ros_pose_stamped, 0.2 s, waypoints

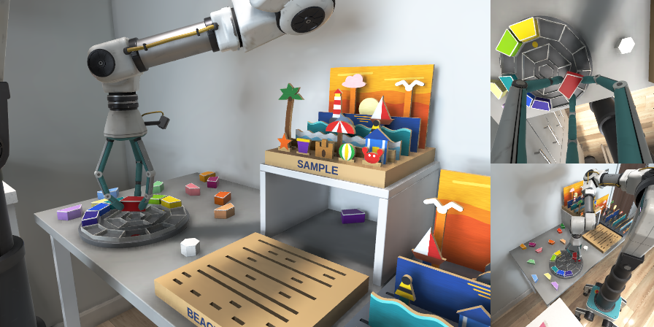R 318 -22 82, 0 0 -100, -95 -33 0, 40, tips 0 -28 199, 22 13 199, -22 13 199. Base. Camera -278 -513 346, 91 35 -24, 35 -94 -2
pose: {position: {x: 0.3181, y: -0.0223, z: 0.0822}, orientation: {x: -0.814, y: 0.581, z: -0.001, w: 0.000}}
gripper: {position: 0.0400}
thumb: {thumb_x: 0.0000, thumb_y: -0.0278, thumb_z: 0.1992}
index: {index_x: 0.0223, index_y: 0.0132, index_z: 0.1993}
middle: {middle_x: -0.0219, middle_y: 0.0132, middle_z: 0.1993}
base: {forward: 0.0000, left: 0.0000, turn_left: 0.000}

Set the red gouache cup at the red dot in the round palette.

pose: {position: {x: 0.2924, y: -0.0416, z: 0.0687}, orientation: {x: -0.889, y: 0.458, z: 0.002, w: -0.003}}
gripper: {position: 0.0254}
thumb: {thumb_x: 0.0000, thumb_y: -0.0212, thumb_z: 0.1980}
index: {index_x: 0.0196, index_y: 0.0092, index_z: 0.1980}
middle: {middle_x: -0.0192, middle_y: 0.0084, middle_z: 0.1983}
base: {forward: 0.0001, left: -0.0002, turn_left: 0.000}
